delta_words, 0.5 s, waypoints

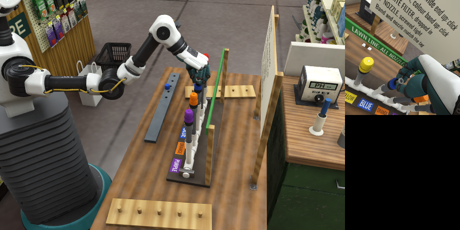R 70 611 896, 4 100 1, 97 -4 -23, 7, tips 16 36 125, 24 58 125, 7 57 126, -10 41 61, -22 40 55. Base. Camera 906, -2 65 76, 100 3 0

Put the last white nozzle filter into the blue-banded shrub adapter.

R right 0 open 31t500483500i500516500m500517500r500500502l500500502 B500500500
